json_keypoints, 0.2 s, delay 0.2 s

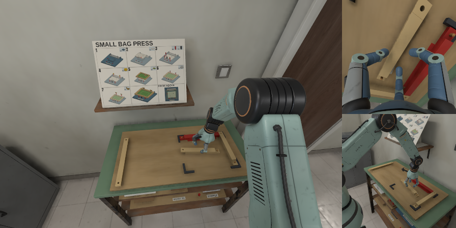R 500 -54 63, 2 13 -99, 99 -16 0, 52, tips 0 -34 146, 29 17 146, -29 17 147. Base. Camera 56 198 741, 74 -11 -66, -15 -99 0
{"arm": {"points": [497.5, -69.3, 181.5, 465.0, -47.8, 62.5, 535.8, -59.3, 62.7], "thumb": [0.0, -33.8, 146.4], "index": [29.3, 16.8, 146.4], "middle": [-29.2, 17.3, 146.5]}, "base": [0.0, 0.0, 0.000]}

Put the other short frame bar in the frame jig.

{"arm": {"points": [498.4, -68.7, 176.2, 465.5, -46.6, 57.4, 536.4, -57.5, 57.4], "index": [28.8, 16.5, 146.6], "middle": [-28.6, 17.4, 145.9]}}
